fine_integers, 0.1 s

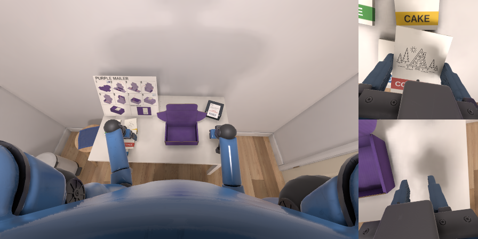R 438 -204 931, 34 1 -94, 3 -100 0, 36. L 425 341 878, 14 1 -99, 3 -100 -1, 88. Base. Camera 97 2 1699, 50 1 -86, 3 -100 0
43830,-20416,93121,-30886,-405,-5487,3641,42545,34144,87782,-31219,-380,-2146,8789,0,0,0

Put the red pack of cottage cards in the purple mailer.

43834,-20422,93112,-30879,-407,-5486,3641,43489,29176,88354,-31281,-366,-2182,8414,-7,2,0
